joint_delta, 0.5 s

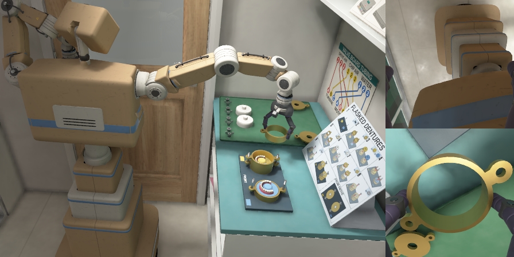R joints 11 122 -77 51 -48 64 -4, 16 -792 115, 1 -1 -100, 56 83 0, 85, tips 0 -51 146, 0 51 147. L joints 139 19 -80 140 -65 46 -44, 185 129 172, 0 0 -100, 0 -100 0, 126, tips 0 75 146, 0 -74 147. Torso joints 432. Base. Camera -1127 -482 895, 82 3 -57, 7 -100 4

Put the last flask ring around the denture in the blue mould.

R669574284544512498382485t500522498i500468496 L500500499499499499499500 B500500500
